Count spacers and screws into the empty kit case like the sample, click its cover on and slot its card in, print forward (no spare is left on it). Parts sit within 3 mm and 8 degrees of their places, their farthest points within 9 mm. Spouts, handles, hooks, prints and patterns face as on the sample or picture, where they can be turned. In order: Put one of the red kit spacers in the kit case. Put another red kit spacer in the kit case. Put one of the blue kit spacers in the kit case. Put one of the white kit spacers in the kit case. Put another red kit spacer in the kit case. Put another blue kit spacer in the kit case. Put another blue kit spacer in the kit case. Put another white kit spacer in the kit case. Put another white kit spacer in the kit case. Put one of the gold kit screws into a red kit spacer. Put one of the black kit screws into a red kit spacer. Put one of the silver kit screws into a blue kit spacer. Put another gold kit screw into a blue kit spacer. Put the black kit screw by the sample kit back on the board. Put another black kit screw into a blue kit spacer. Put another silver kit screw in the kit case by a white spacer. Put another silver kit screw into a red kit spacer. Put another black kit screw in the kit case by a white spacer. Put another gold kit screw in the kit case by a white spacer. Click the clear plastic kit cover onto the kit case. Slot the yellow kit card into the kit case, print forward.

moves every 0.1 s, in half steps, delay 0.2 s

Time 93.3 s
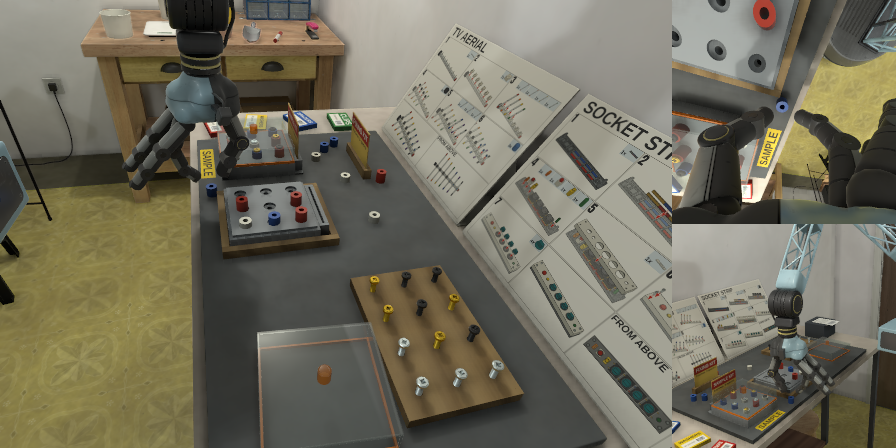C538 R450601416496600498414495449028t500473676i530624657m500524678r470625657e476447343

R500524500
R500520500
R500514500t500503499m500499500
R500508500t500506499m500495500
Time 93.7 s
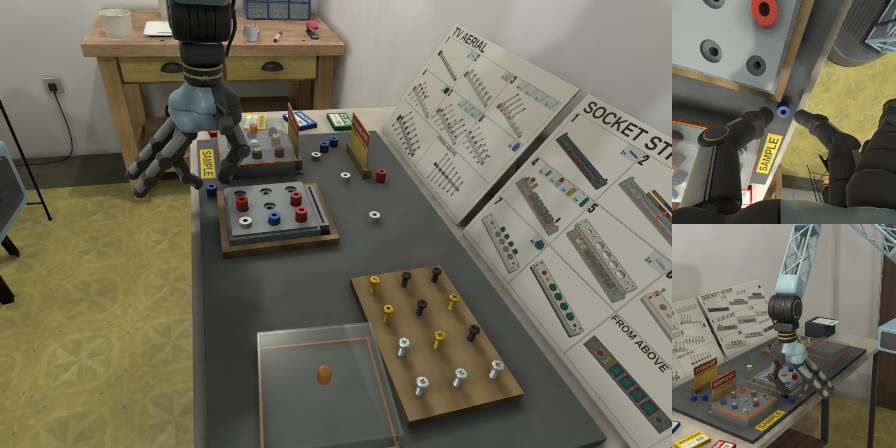C538 R450606416496600497414495449028t500473676i530624657m500524678r470625657e477450345

R500506500t500506500
Rt500505500m500495500
Rt500505500m500495500
Rt500505500m500495500
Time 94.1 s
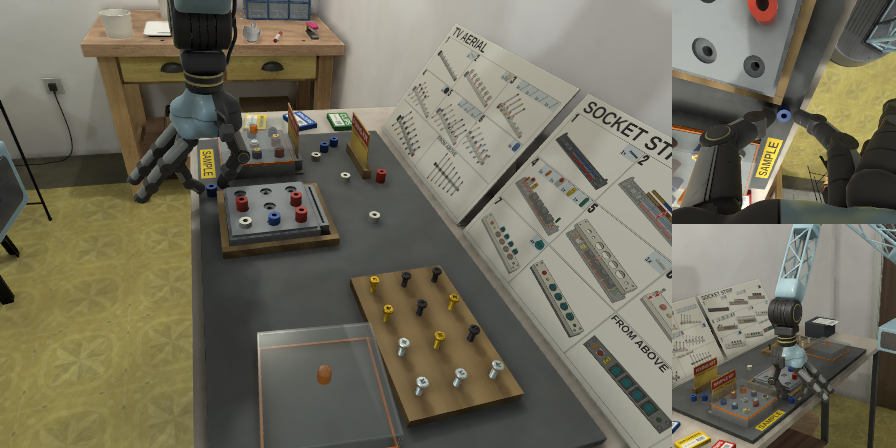C538 R450608416496600497414495449019t500478676i530624657m500521678r470625657e477451346

Rt500502499m500497499
Rt500504498i500494505m500492497r500496503
Rt500505497i500493506m500491496r500492507
Rt500507498i500492506m500490497
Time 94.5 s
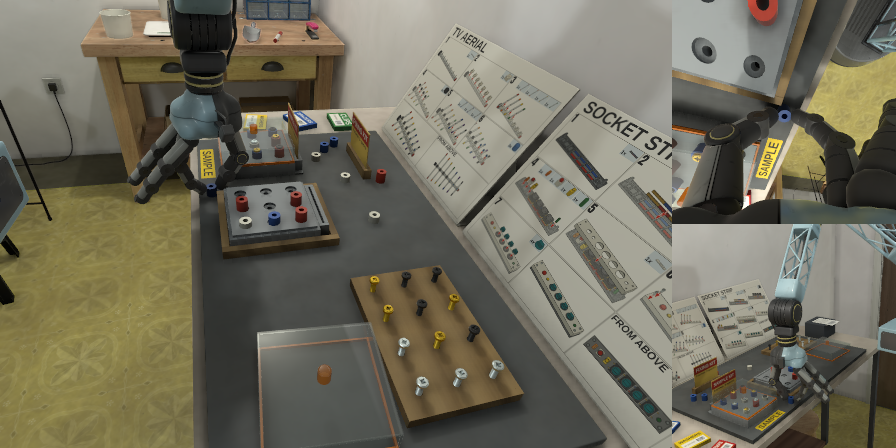C538 R450608416496600498414495449016t500480676i530624657m500519679r470625657e477451346

Ri500492506m500491497r500492506
R498498499i500492506r500492506
R499486497t500506498i500492505r500492506
R501468498500504500500i500492505r500492505
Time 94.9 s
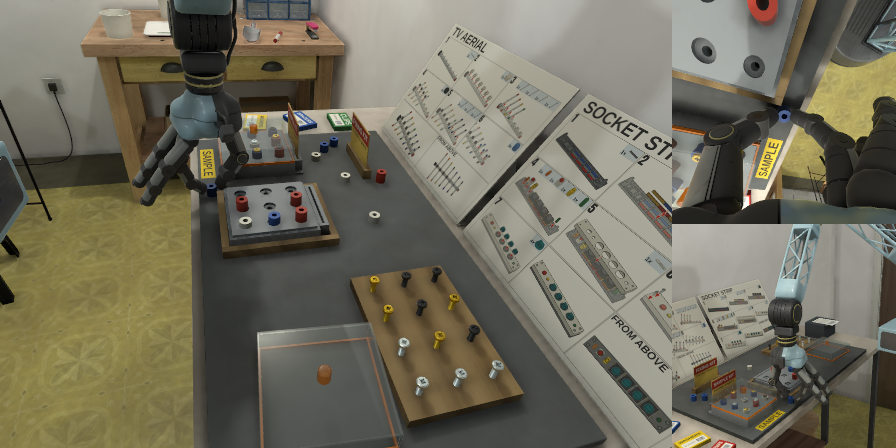C538 R450608416496600498414495449014t500481676i530615665m500518678r470615665e477451346

R505442499500514500500i500492505r500493504e494468462
R513420498500524500500i500492505r500497502
R530408492500528500500i500492505r500495503
R549414487500532500500i500493504r500494503
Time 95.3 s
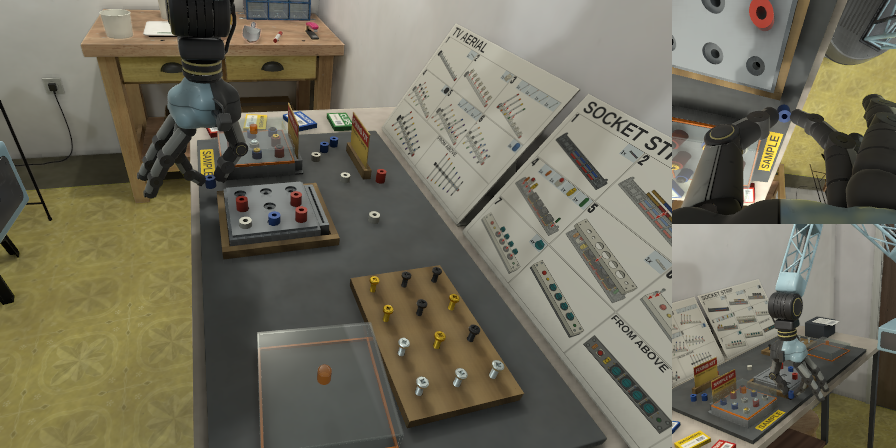C538 R451599416496600498411496455014t500481676i530605671m500518678r470606671e475444339

R574444480499534502500r500497502
R589480477499532502500r500498501
R583514481499528502500r500497501
R564536486500526500500i500499500r500499500
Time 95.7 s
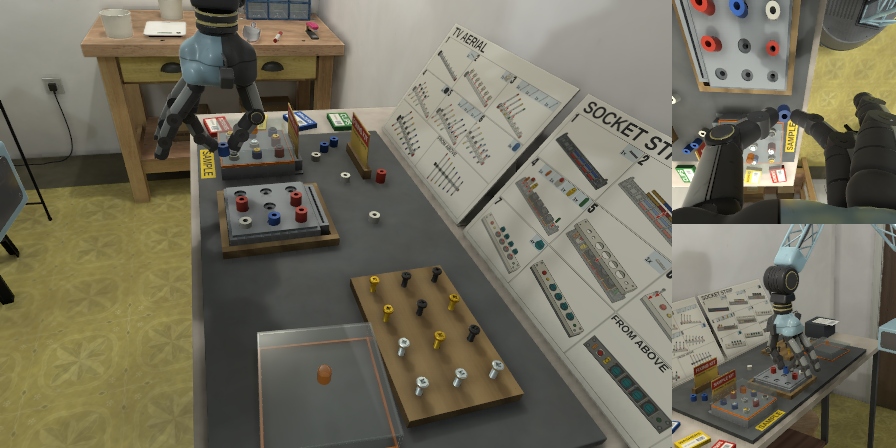C538 R463584412496600499403496478014t500481676i530598675m500518678r470602673e474437326

R540546491500520500500r500498501
R522544494501514498500i500499500r500497501
R511536497501510498500i500498500
R504526498
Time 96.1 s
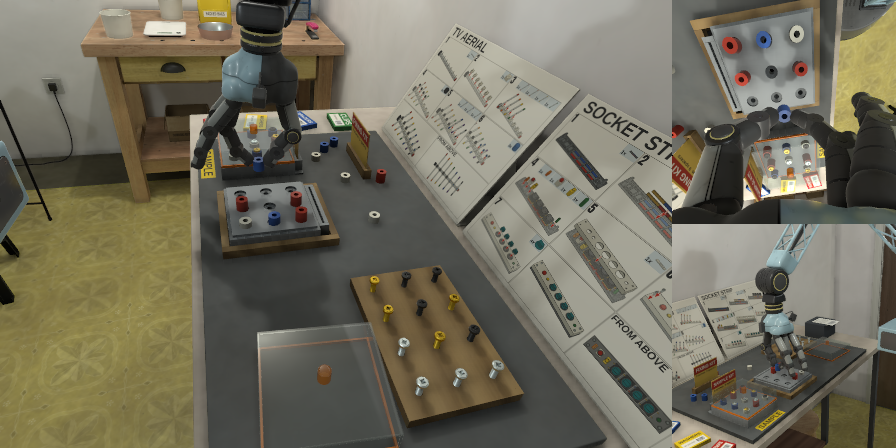C538 R475591410495600500400495495014t500481676i530596676m500518678r470600674e479441327

R500516500500502500500r500498501
R501510498
hold
hold
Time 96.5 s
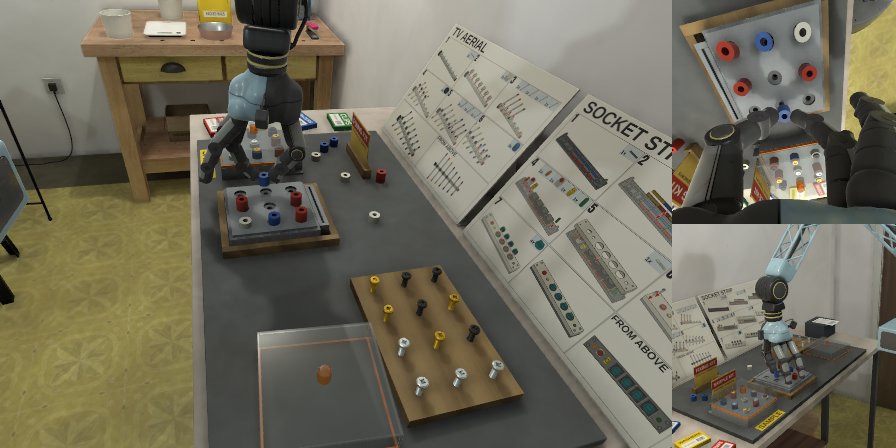C538 R476596410495600500400495499014t500481676i530594676m500518678r470596676e480443329

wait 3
R500506500
R502510501
R502512501
R500512500
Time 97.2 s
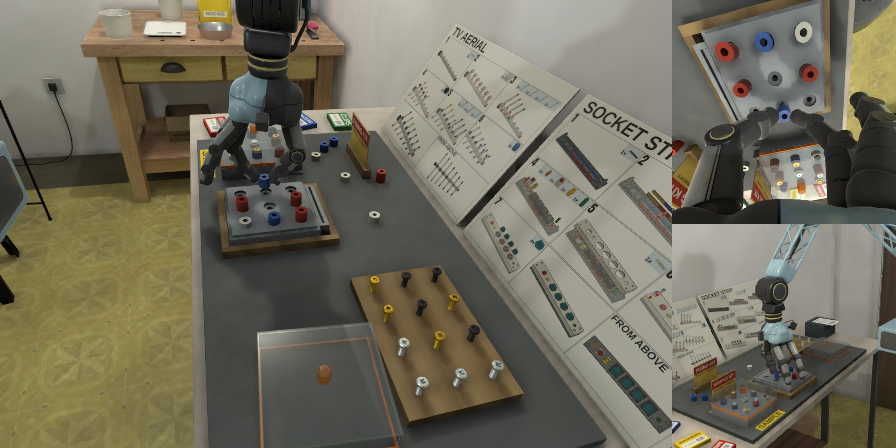C538 R477598409495600500400495499014t500481676i530594676m500518678r470595676e480444330

R500510500
R500508500t500504499m500493498
R500506500t500501499m500497499
Rt500499500m500501500
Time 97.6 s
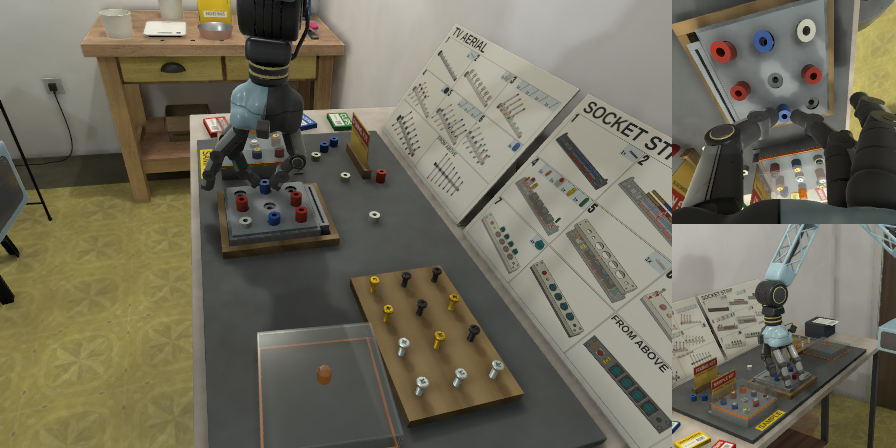C538 R477600410495600500400495499014t500481676i530594676m500518678r470595676e481445331

R498504499
Rm500501500
Rt500499500m500501500
Rt500496500i500502499m500503500r500502499
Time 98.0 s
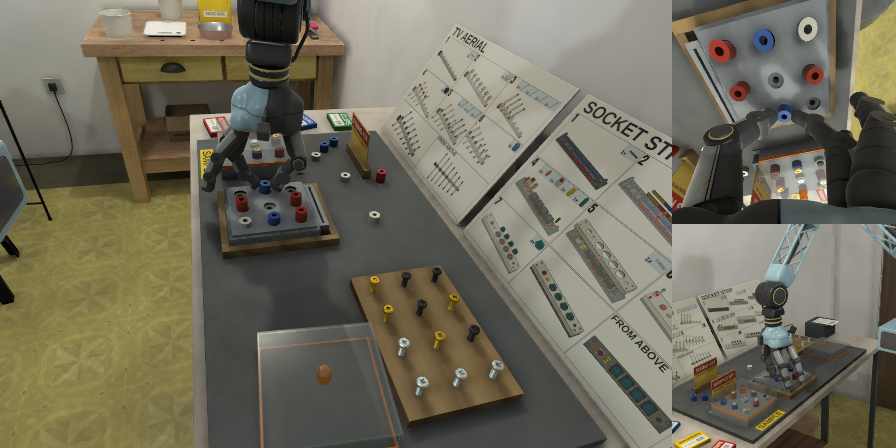C538 R477601410495600500400495499017t500479676i530594676m500520678r470595676e481446332

Rt500494500i500511495m500505500r500511494
Ri500520489m500504500r500517491
Rt500497500m500501500r500517490
Rt500499500i500515490r500516489
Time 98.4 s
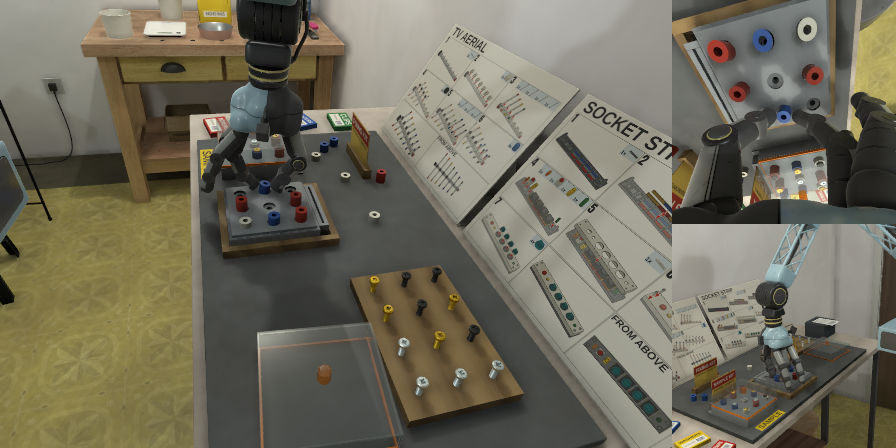C538 R477601410495600500400495499024t500476676i530600673m500523678r470601674e481446332

Ri500511492r500512490
Ri500510493r500510492
Ri500507495r500506495
Rr500504497
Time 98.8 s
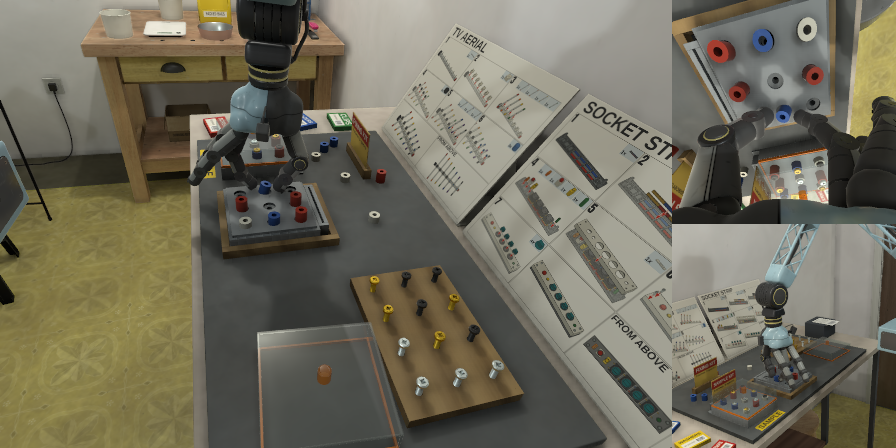C538 R477601410495600500400495499027t500474676i530619661m500524678r470619661e481446332

hold
Ri500501499
hold
hold
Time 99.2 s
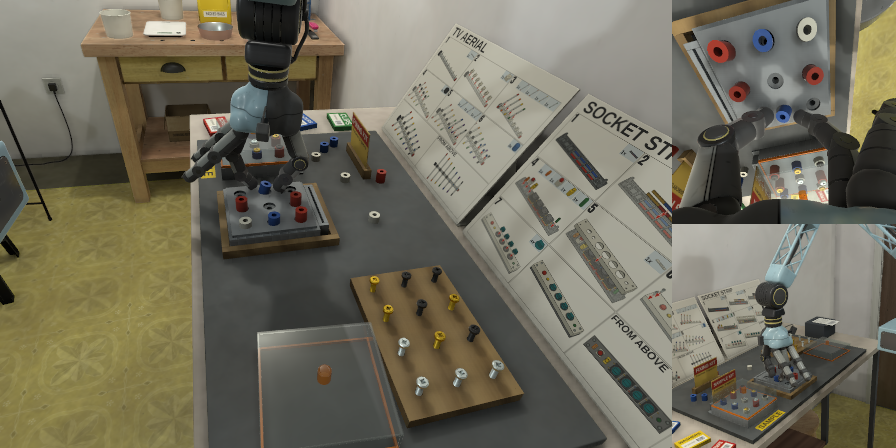C538 R477601410495600500400495499026t500474676i530623659m500523678r470625657e481446332

Rt500504500i500502498m500496500
R498498499t500506500m500495500
Rm500495500
Rt500506500m500495500
Rt500503500m500495500
Rt500502499i500502498m500497499
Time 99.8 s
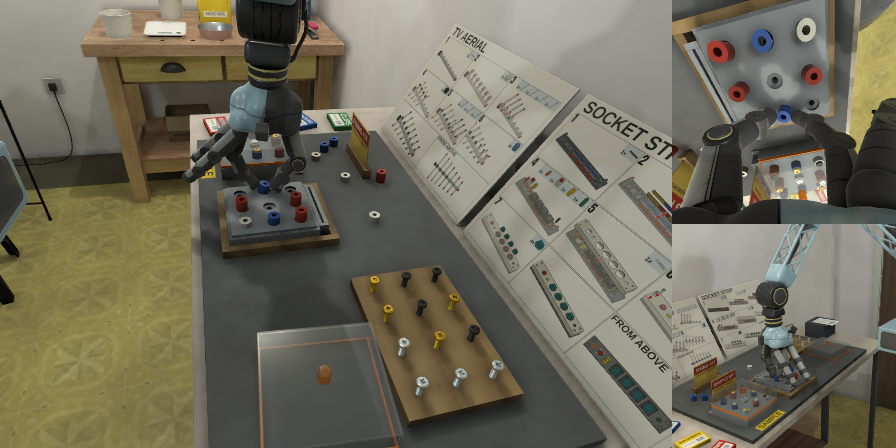C538 R476601409495600500400495499017t500479676i530622659m500519678r470625657e481446332

Rt500503498i500499501m500495497r500497503
Ri500497502r500495505
Rt500505499i500497503m500494498r500494505
Ri500497502r500495504
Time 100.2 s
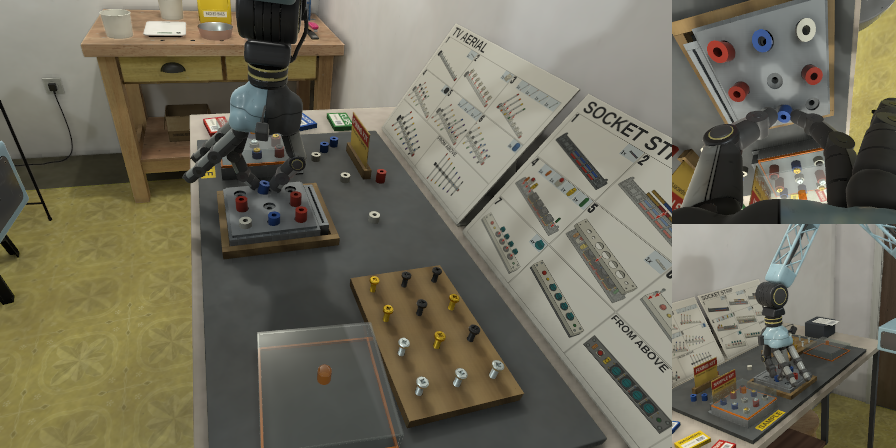C538 R476601409495600500400495499016t500479676i530621661m500518678r470623659e481446331

Rt500504499i500497502m500495499r500499501
Rt500501499i500499500m500498499r500504497
R498502499t500499500i500502498m500500499r500506495
Ri500503498m500501500
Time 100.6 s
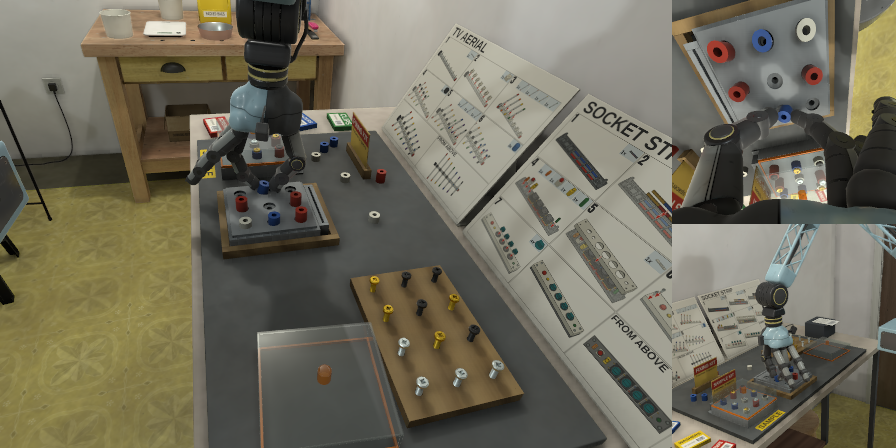C538 R476601409495600500400495499016t500480676i530617663m500519678r470617664e481446331

Rt500499500i500502499m500501500
Rt500498500m500502500
Rt500496500m500503500
Rt500495500m500504500
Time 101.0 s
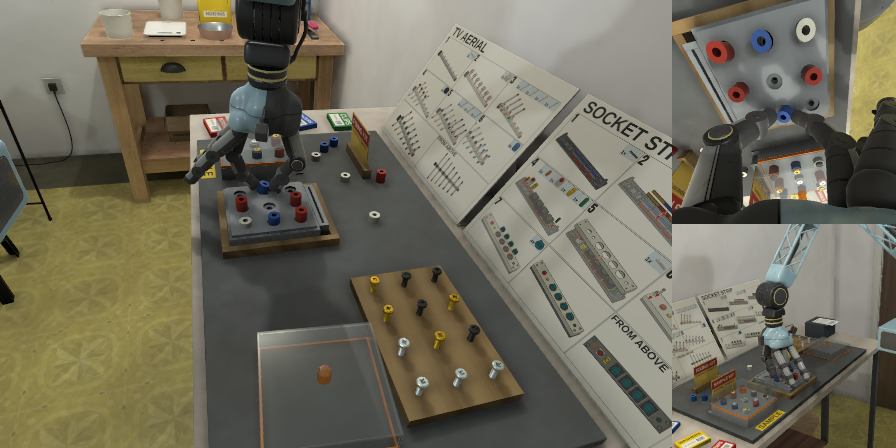C538 R476601409495600500400495499019t500478676i530620661m500520678r470619662e481446332

Rt500495499m500503500
hold
Ri500501499
Rt500500501i500503498r500504496
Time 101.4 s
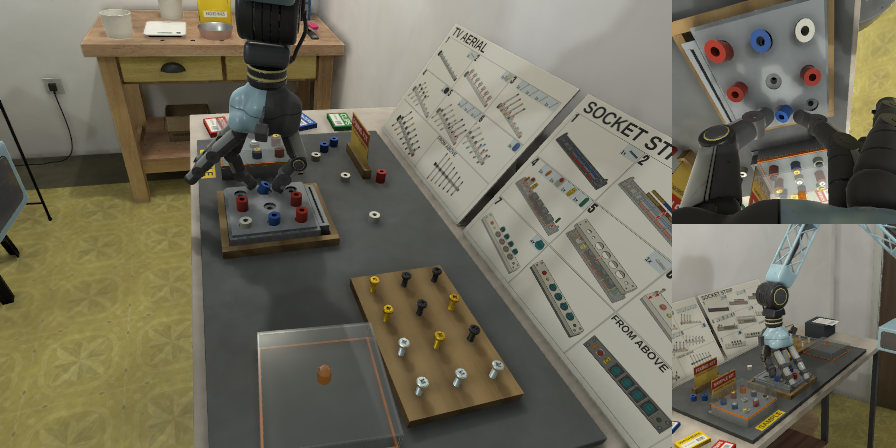C538 R476601409495600500400495499027t500473676i530619662m500523678r470619662e481446332

Rt500501500i500504497r500505496
Ri500504497
Rt500501500
Ri500501499r500504496
hold
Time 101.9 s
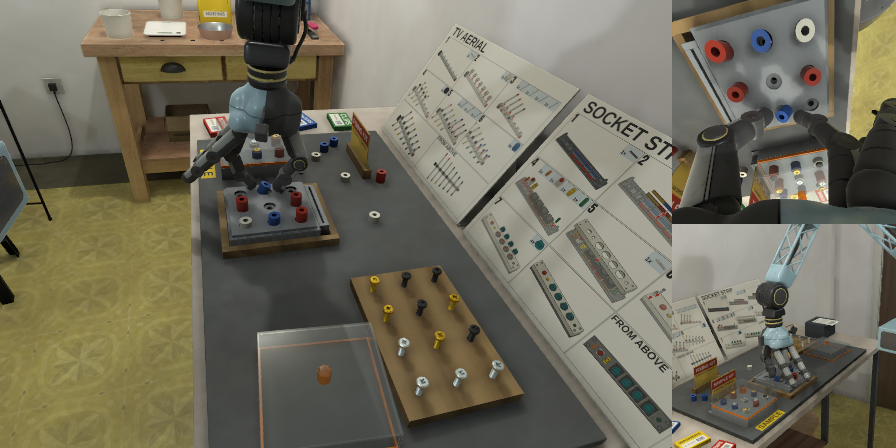C538 R476601409495600500400495499027t500473676i530623658m500523678r470621660e481446332

Ri500501499r500504496
Rr500503497
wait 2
Rr500503497
hold
Rr500503497
Rr500503497
Rr500503497
Rr500503497
Rr500503497
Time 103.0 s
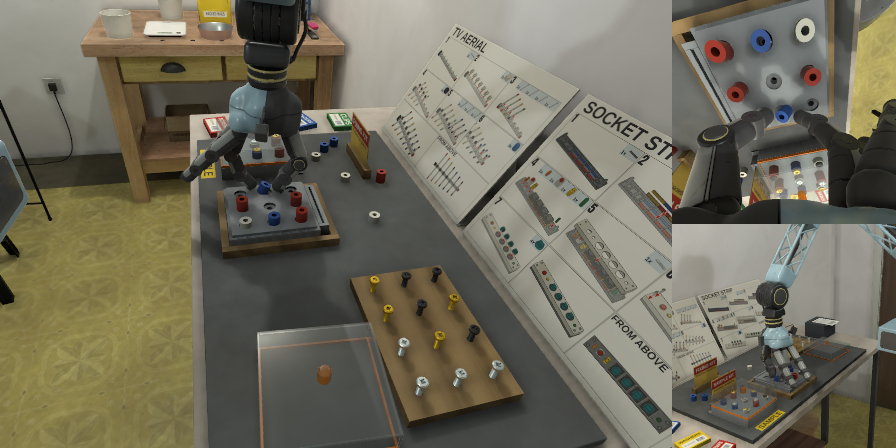C538 R476601409495600500400495499027t500474676i530625657m500523678r470617664e481446332

hold
Rr500505496
R498498499r500506495
R497498498
R496498500r500505496
R494498499r500505496
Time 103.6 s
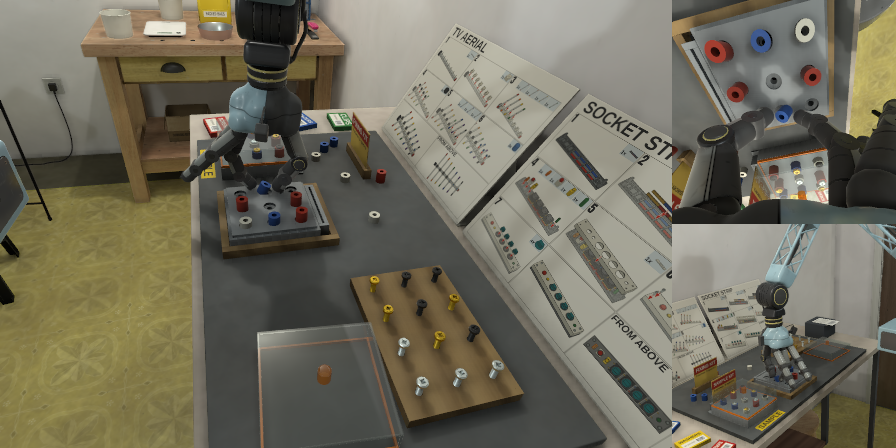C538 R476601409495600500400495499027t500474676i530625657m500523678r470618663e481445332

R494496499r500505496
R494496499r500503497
hold
R496498500r500502498
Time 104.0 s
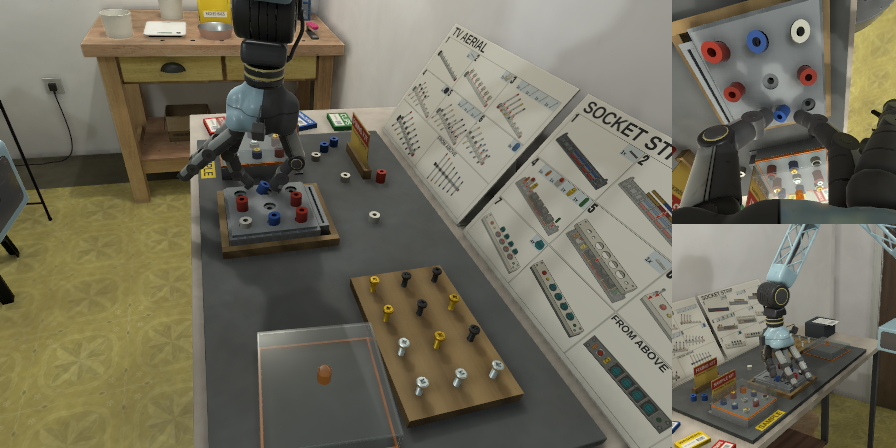C538 R475600409495600500400495499027t500474676i530625657m500523678r470623659e480445332

R497498498
R497498498
hold
hold
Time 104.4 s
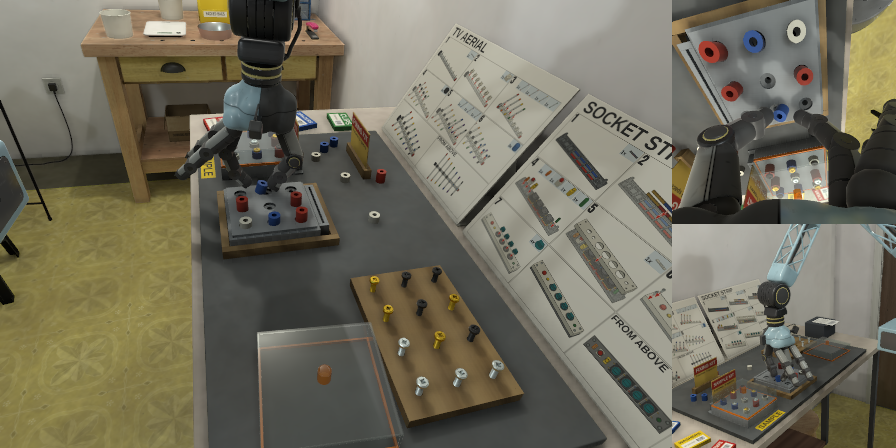C538 R474600409495600500400495499027t500474676i530625657m500523678r470624657e480444332

Rt500499500m500502500
R498498499
R498496499
R500494500t500499500
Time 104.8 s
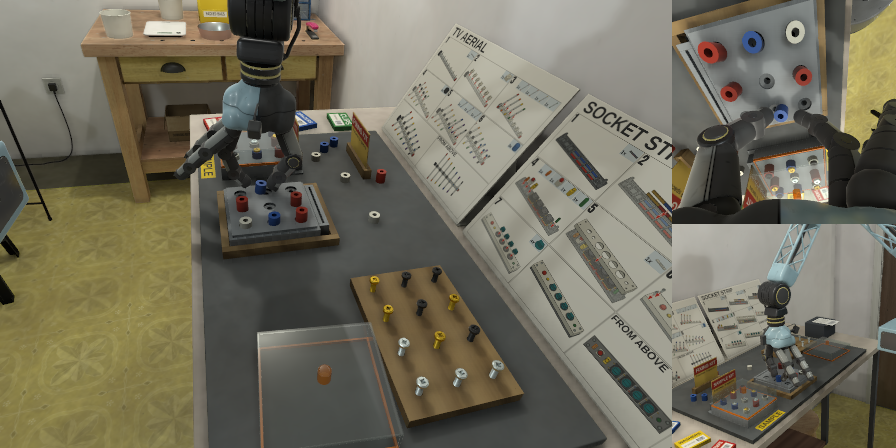C538 R474600409495600500400495499028t500473676i530625657m500524678r470625657e480444332

hold
hold
hold
R500498500
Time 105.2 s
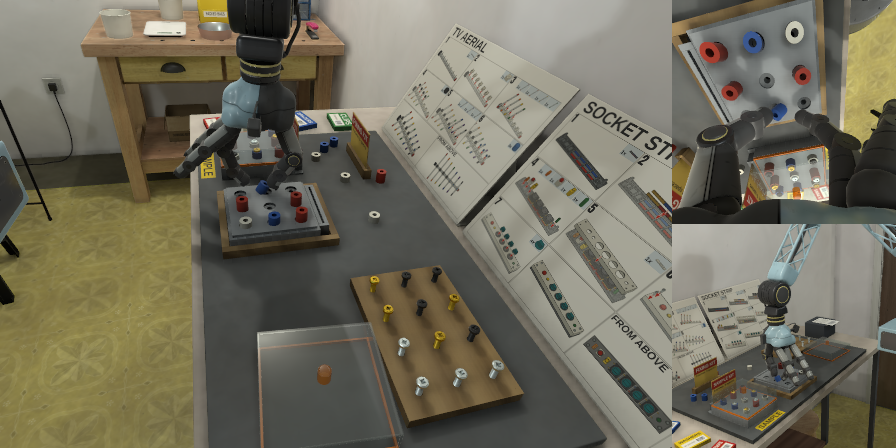C538 R474599409495600500400495499030t500473676i530625657m500525678r470625657e479444331

hold
hold
hold
R500492500500498500500
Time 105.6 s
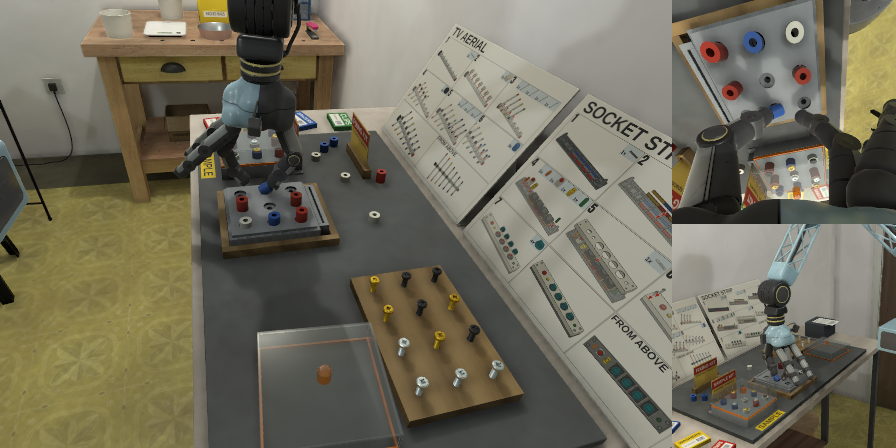C538 R474599409495600500400495499030t500472676i530625657m500525678r470625657e479444331

R500484500500494500500
R501482498500484500500
R501484498500474500500
R503486499500470500500
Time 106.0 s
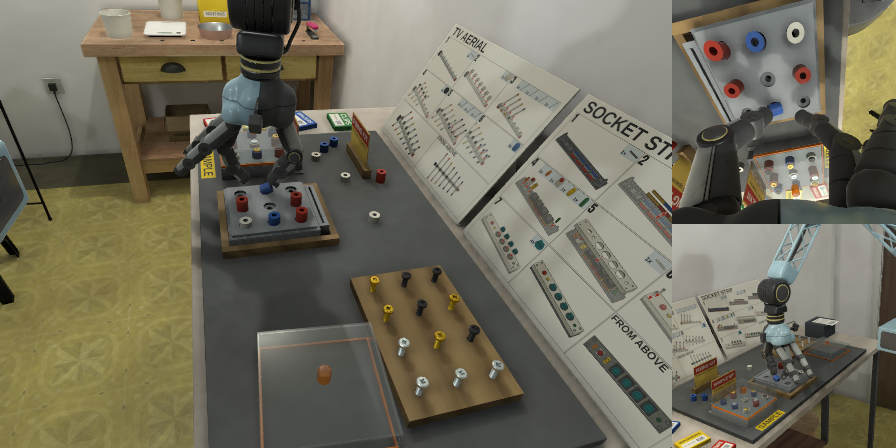C538 R474597409495600500400495495030t500472676i530625657m500525678r470625657e479443329

R502486501500468500500
R504490500500470500500
R507494500500474500500
R506498501500480500500
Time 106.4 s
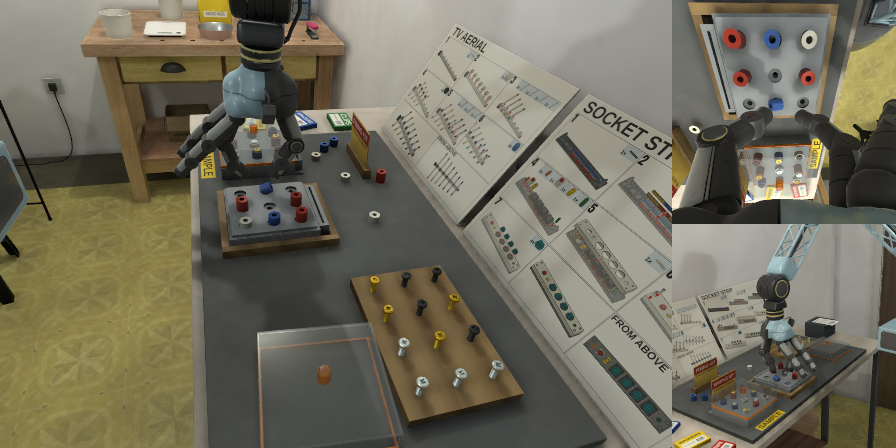C538 R474593409495600499404495472030t500472676i530625657m500525678r470625657e482444326

R504500500500484500500
R503502499500488500500
R503504499500492500500
R502504501
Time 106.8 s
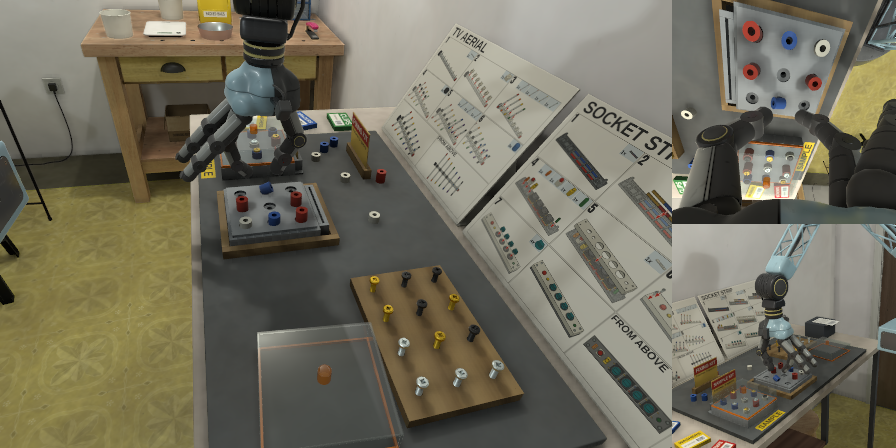C538 R475593409495600498409495458030t500472676i530625657m500525678r470625657e484445325

R500506500501498498500
hold
R500500500
hold
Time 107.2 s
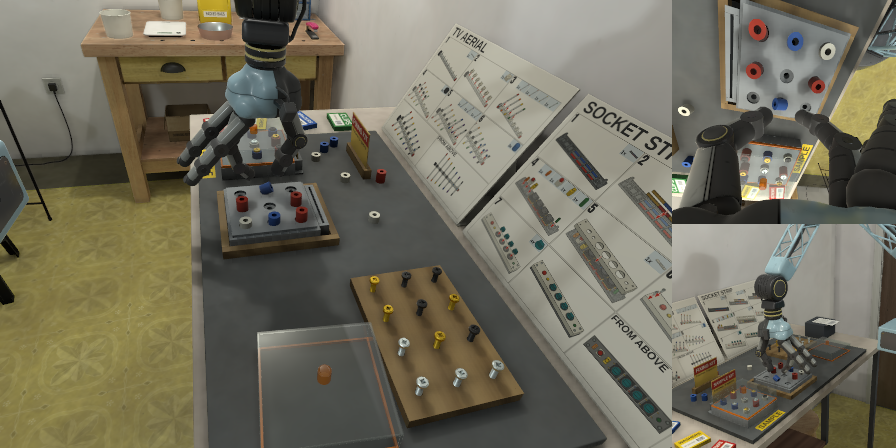C538 R476594409496600498411496455030t500472676i530625657m500525678r470625657e484446326

hold
R500500500500504500500
R500502500500508500500
R501502498500510500500
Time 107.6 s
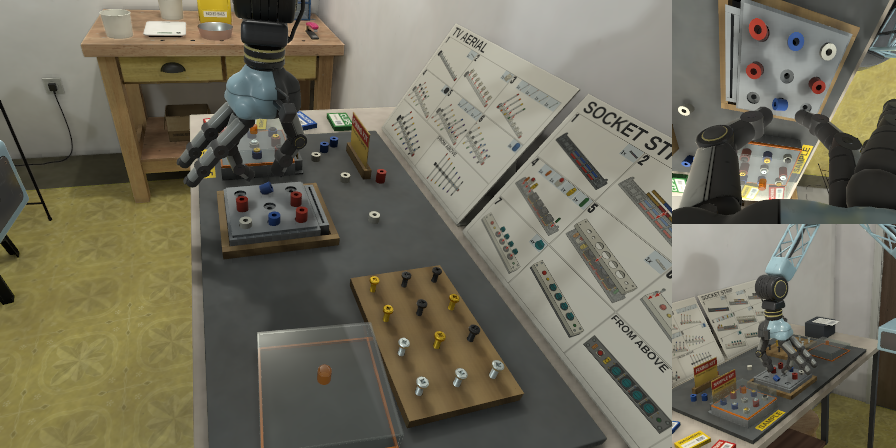C538 R476594409496600498410496456030t500472676i530625657m500525678r470625657e484446326

R501502498500512500500
R500504500500512500500
R500504500500512500500
R502504501500514500500
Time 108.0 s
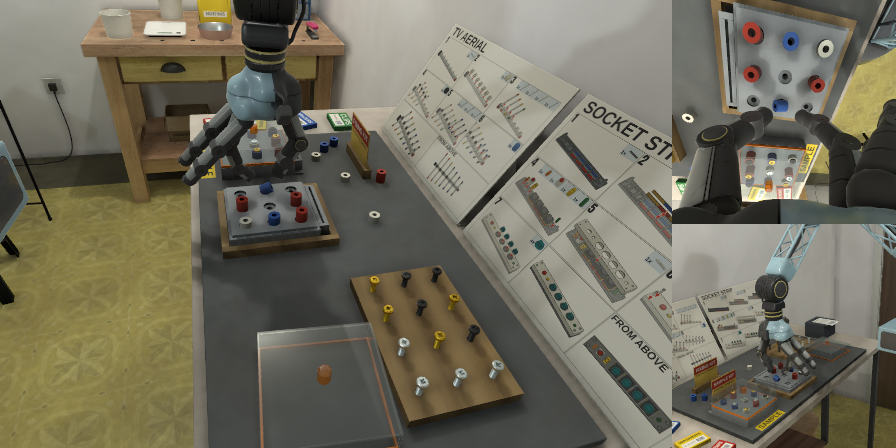C538 R476595409496600499407496464030t500472676i530625657m500525678r470625657e483445327

R502504501500514500500
R502504501500514500500
R501506498500512500500
R501508498500512500500
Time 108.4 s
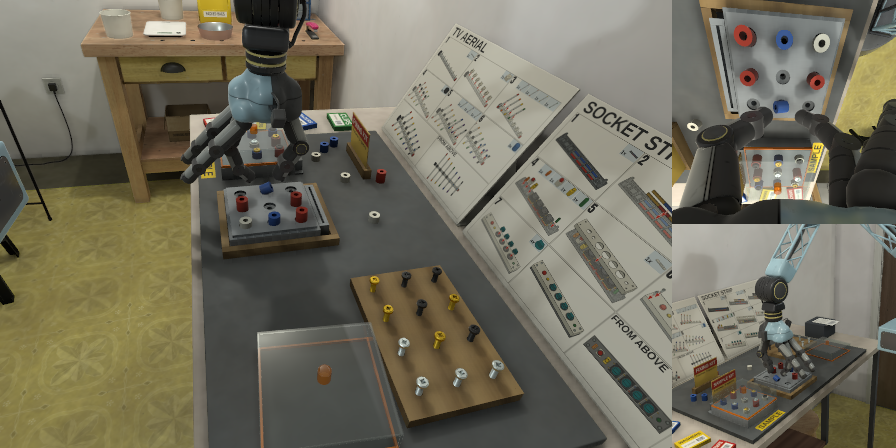C538 R476596409496600499404496474030t500472676i530625657m500525678r470625657e482445328

R500512500500510500500
R500516500500506500500
R500516500t500502500m500498500
R500512500t500505500m500495500
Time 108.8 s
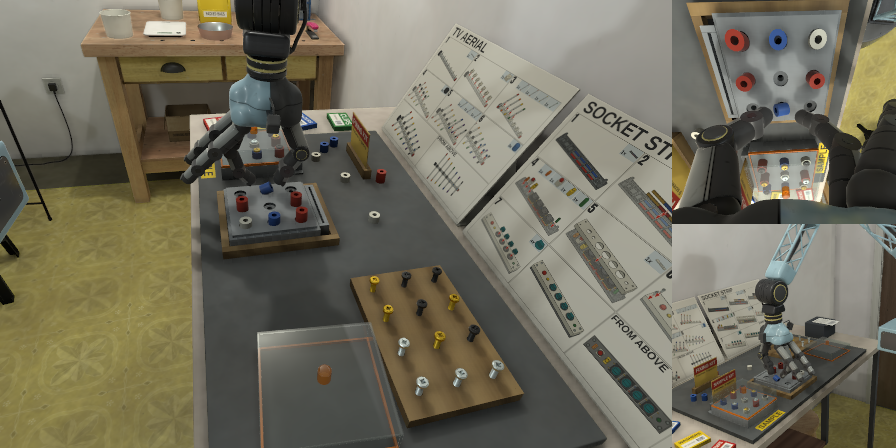C538 R476599409496600499402496481030t500472676i530625657m500525678r470625657e482446330

R500508500
Rt500505500m500495500
R501502498t500505500m500495500
Rt500505500m500495500
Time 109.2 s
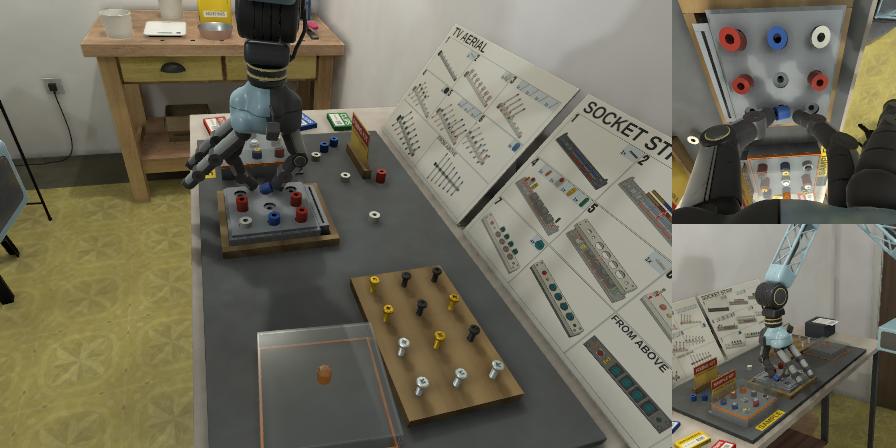C538 R476601409496600499402496481021t500477676i530625657m500521678r470625657e483447331

Rt500505500m500495500
Rt500502499i500499501m500496498r500499501
Rt500504498i500495504m500492497r500493506
Rt500505497i500493506m500491496
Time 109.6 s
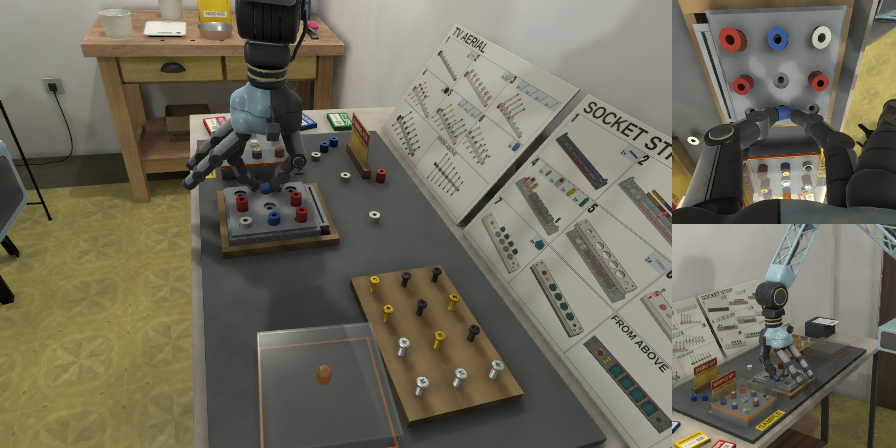C538 R477601409496600499402496481016t500480676i530625657m500518679r470625657e483447331

Rt500506498i500493506m500490497r500492506
Ri500492506r500492506
Rt500505499i500492506m500492498r500492506
R500498500i500492506r500492505
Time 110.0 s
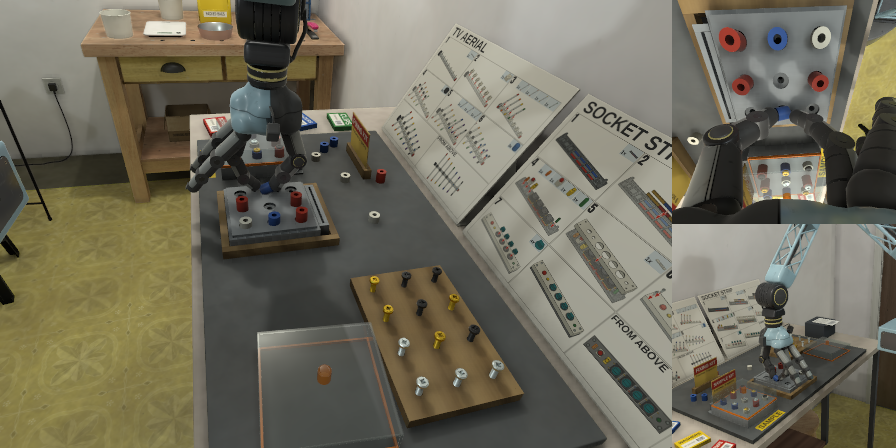C538 R476601409496600499402496481014t500480676i530617664m500517678r470615664e483447331

R500486500i500492505r500492505
R504474498500502500500i500496503
R523466492500512500500t500504499m500495498r500495503
R543464490500522500500t500505499i500498501m500494498r500495503
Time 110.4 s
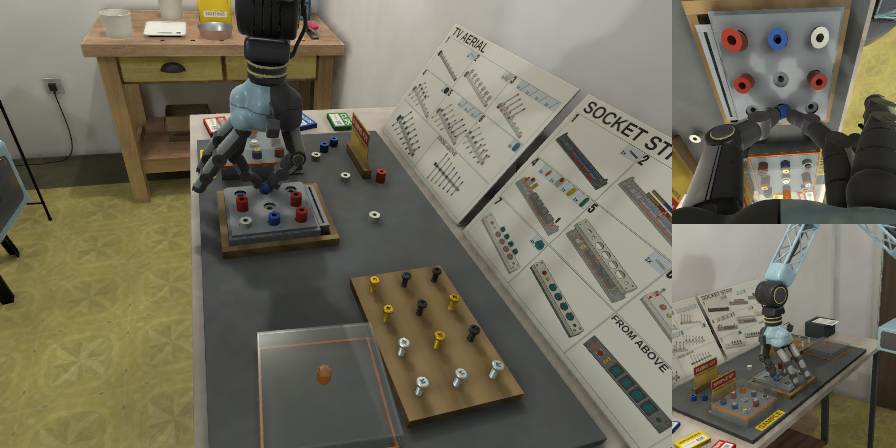C538 R477598409496600499402496482007t500483675i530607670m500513677r470606670e482445329

R556470486500530500500i500498501m500493498r500494503
R561482482499534502500i500498501r500494503
R564490481500534500500i500496502m500492497r500494503
R566494482500536500500r500495502
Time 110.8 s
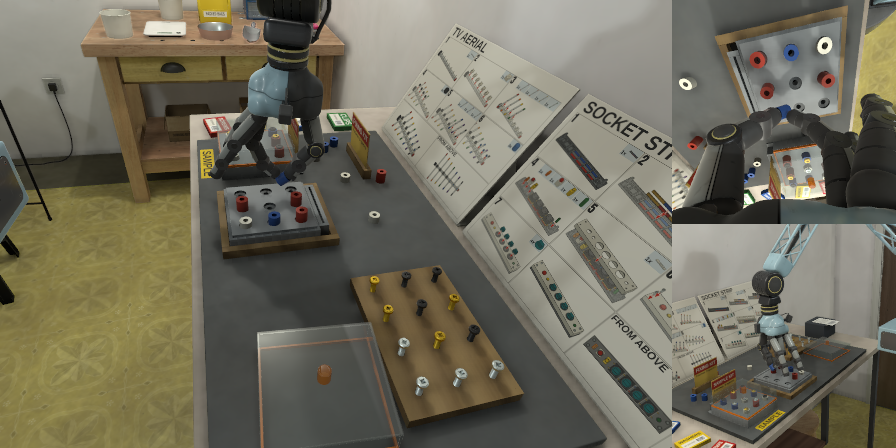C538 R488592406495600500400495503006t500484675i530606671m500513678r470600674e482442323

R566494482500536500500i500495502
R566496482500536500500i500495502r500498501
R567498481500536500500i500495502
R566500482501534498500i500495502
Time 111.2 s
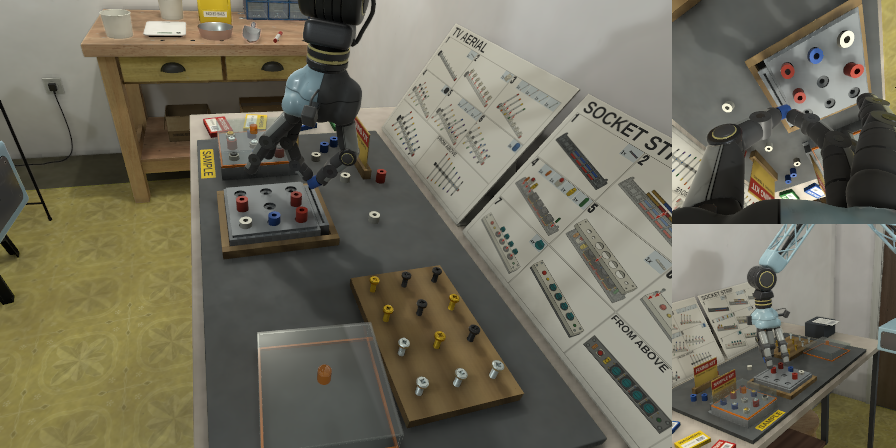C538 R502591402495600501405495530006t500484675i530600674m500513678r470595676e484443319

R566500482501536498500
R564500481500536500500
R564500481500536500500
R564502481498534499500
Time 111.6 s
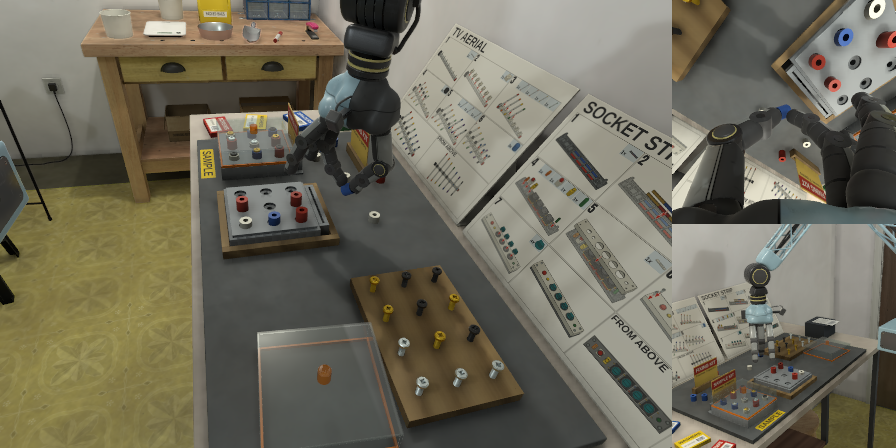C538 R517590399496600503416495555006t500484675i530596676m500513678r470595676e486444317

R566504482498536499500
R566508482501536498500
R564514481501536498500
R561518482500534500500
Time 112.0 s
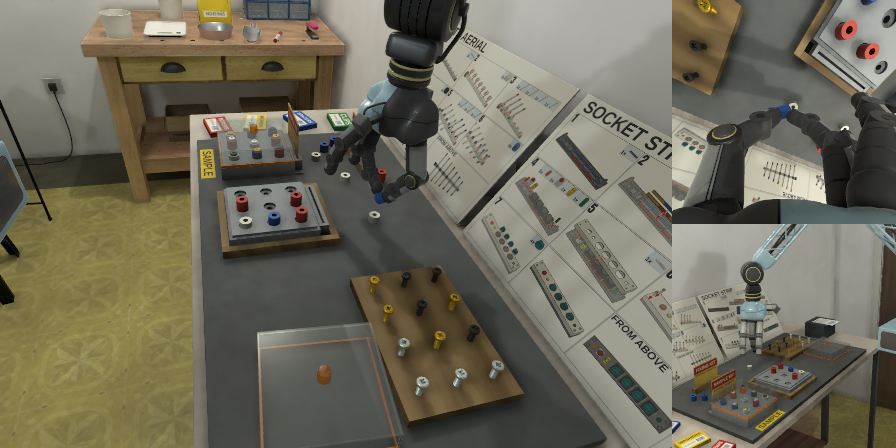C538 R531592395497600504434495575006t500484675i530595676m500513678r470595676e489447317

R557524484500534500500
R552530486500534500500
R539534488500530500500m500491496
R530534492499524497500
